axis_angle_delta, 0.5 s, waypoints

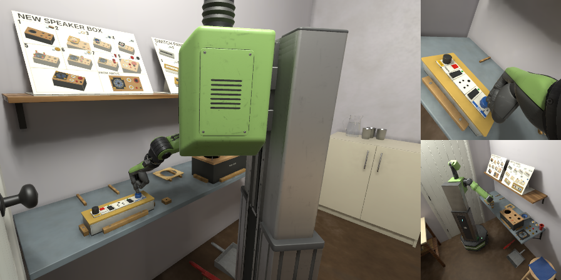R 304 -347 846, 4 1 -100, 84 -54 3, 0, tips 21 44 81, 18 48 125, 7 43 75, -10 40 66. Base. Camera 119 477 1271, -12 -96 -25, -99 12 3

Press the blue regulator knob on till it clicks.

position: 0.4 -0.2 -1.3; rotation: -0.53 -0.85 0.04 0.2; thumb: 0.0 0.0 -0.1; index: 0.0 0.1 0.0; middle: 0.0 0.0 0.1; ring: 0.0 0.0 0.0
base: 0.0 0.0 0.0
